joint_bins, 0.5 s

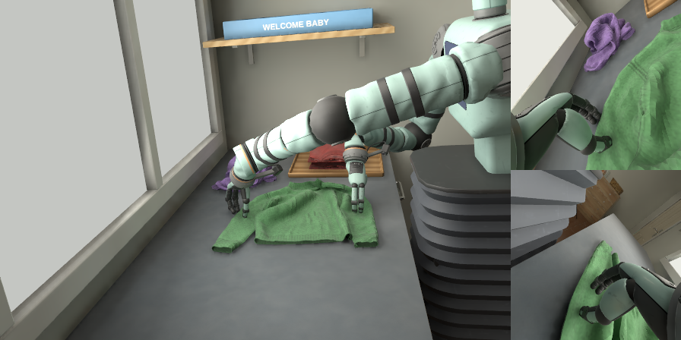R joints 18 23 -37 120 75 -95 -3, 311 -30 793, 0 1 -100, 9 100 1, 32, tips 12 17 104, 18 62 105, 3 62 105. L joints 80 21 -91 49 100 -33 7, 624 7 793, 0 0 -100, -71 71 0, 32, tips 12 -17 104, 18 -61 105, 4 -62 105. Torso joints 251. Base. Camera 323 1092 1290, 21 -92 -32, -98 -19 -9

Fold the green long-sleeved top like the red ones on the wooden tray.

128 128 128 128 128 128 128 65 128 133 128 128 122 128 128 122 128 128 128 128 127 129 128 127 30 128 125 128 128 135 128 128 134 128 128 128 128 128
